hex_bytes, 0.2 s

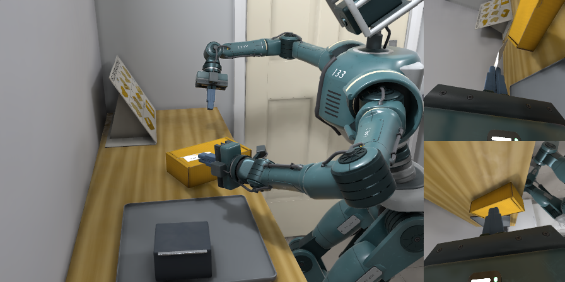R -12 463 1472, -6 81 -58, 98 16 13, 0. L -28 471 1044, -66 12 74, 8 99 -9, 0. Base. Camera 1425, -1 38 93, 100 1 0

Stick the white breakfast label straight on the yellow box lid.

800800800800800800FE9A4081396C8057537DDFFF800800800
